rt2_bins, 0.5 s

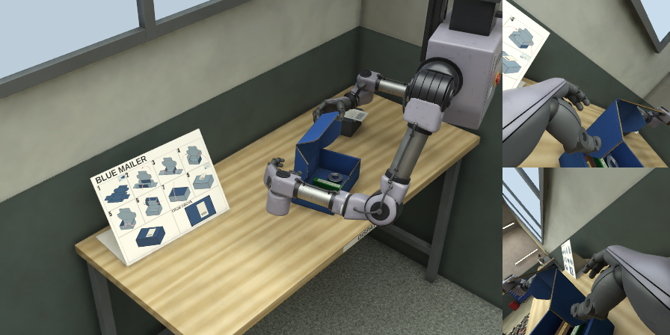R 464 -165 181, -20 94 -27, 97 23 9, 60, tips 15 9 125, 24 85 125, 5 84 126, -14 84 122, -36 85 109. L 465 169 180, -20 -94 -27, -97 23 -10, 60, tips 15 -9 124, 24 -85 125, 5 -84 125, -14 -84 121, -36 -85 109. Base. Camera -257 1810 1451, 38 -72 -58, -89 -46 -1

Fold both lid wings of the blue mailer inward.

0 132 131 129 128 127 131 96 128 128 128 128 128 128 128 128 128 128 128 128 128 128 128 132 124 129 128 128 125 95 128 128 128 128 128 128 128 128 128 128 128 128 128 128 128 128 128 128
